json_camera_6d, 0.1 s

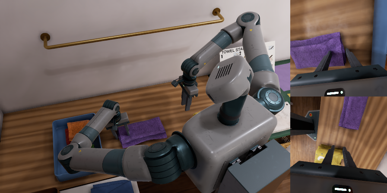R 217 50 1440, 1 72 69, -34 -65 68, 35. L -131 222 1545, 16 64 75, -95 30 -5, 60. Base. Camera 2099, 0 -68 -73
{"right": {"position": [0.217, 0.050, 1.440], "rotation": [-0.939, 0.248, -0.238, -0.343, -0.648, 0.680], "gripper": 0.035}, "left": {"position": [-0.131, 0.222, 1.545], "rotation": [0.257, 0.706, -0.660, -0.954, 0.296, -0.055], "gripper": 0.060}, "base": [0.000, 0.000, 0.000]}

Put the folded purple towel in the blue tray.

{"right": {"position": [0.217, 0.050, 1.441], "rotation": [-0.939, 0.248, -0.237, -0.343, -0.648, 0.680], "gripper": 0.035}, "left": {"position": [-0.128, 0.223, 1.547], "rotation": [0.258, 0.707, -0.659, -0.949, 0.314, -0.034], "gripper": 0.058}, "base": [0.000, 0.000, 0.000]}
